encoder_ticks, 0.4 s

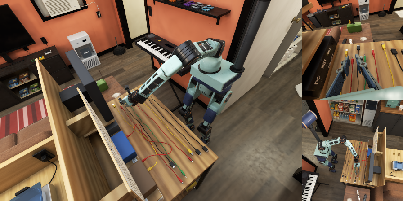R joints -18 63 -35 89 140 -29 -65, 617 -267 102, 16 -75 -65, -98 -22 1, 23. Torso joints 429. Base. Camera 800 487 889, -32 -58 -74, -80 59 -11
1845,2770,1648,3063,3640,1723,1309,23,429,0,0,2048

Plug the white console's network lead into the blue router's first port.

2035,2891,1796,2748,3630,1525,1272,23,429,0,0,2048
